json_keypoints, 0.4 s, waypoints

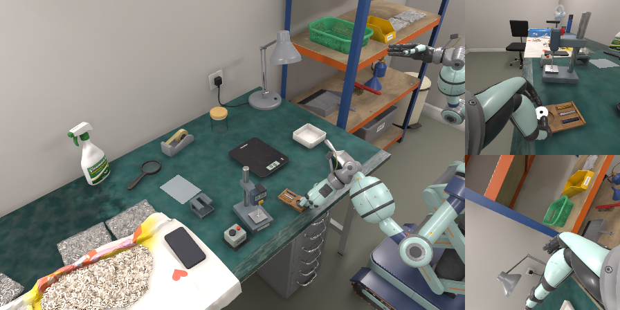R 555 -90 376, 61 79 4, 77 -58 -26, 96, tips 15 -12 123, 21 106 124, 4 106 125, -13 107 122. L 466 551 34, 55 4 -83, 15 -99 6, 14, tips 17 -26 107, 17 -65 109, 6 -45 63, -10 -42 56. Camera -94 1339 1072, 58 -48 -65, -66 -75 -4
{"right": {"points": [482.3, -185.8, 371.3, 510.1, -57.0, 391.1, 599.9, -123.9, 361.0], "thumb": [14.9, -12.0, 123.1], "index": [21.1, 105.6, 124.2], "middle": [3.9, 106.3, 125.3], "ring": [-12.5, 106.7, 121.6]}, "left": {"points": [399.5, 546.3, 133.8, 468.2, 534.0, 34.7, 463.0, 567.5, 32.7], "thumb": [17.2, -26.1, 107.3], "index": [17.3, -65.4, 108.6], "middle": [6.3, -44.7, 63.0], "ring": [-10.3, -42.4, 56.2]}}

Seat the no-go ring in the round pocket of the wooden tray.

{"right": {"points": [482.1, -185.9, 371.3, 509.9, -57.0, 391.1, 599.7, -124.0, 361.2]}, "left": {"points": [404.4, 546.5, 131.1, 472.0, 541.1, 31.6, 468.9, 560.8, 30.5], "thumb": [17.4, -31.2, 104.6], "index": [18.6, -58.0, 105.1], "middle": [6.3, -44.8, 63.0], "ring": [-10.3, -41.9, 56.4]}}
